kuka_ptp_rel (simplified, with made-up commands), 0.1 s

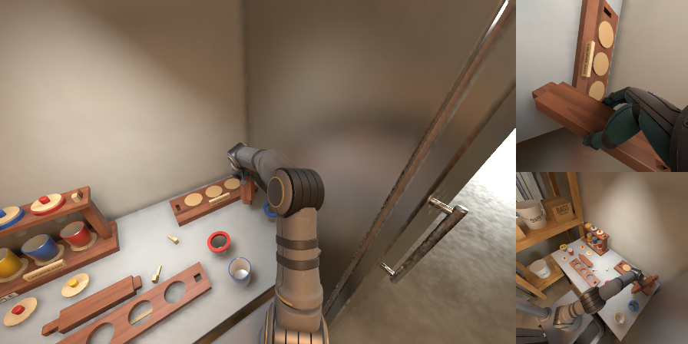R joints 39 34 31 84 -41 35 -36, 585 -201 167, 3 -66 -75, 83 43 -35, 54, tips 13 9 104, 20 76 107, 5 75 105. Torso joints 587. Base. Camera 12 112 711, 66 -42 -62, -54 -84 0

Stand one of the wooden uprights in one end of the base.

PTP_REL {A1 -3.65, A2 2.48, A3 -3.32, A4 -3.80, A5 -4.72, A6 -0.02, A7 6.08}
GRIP(39.4)
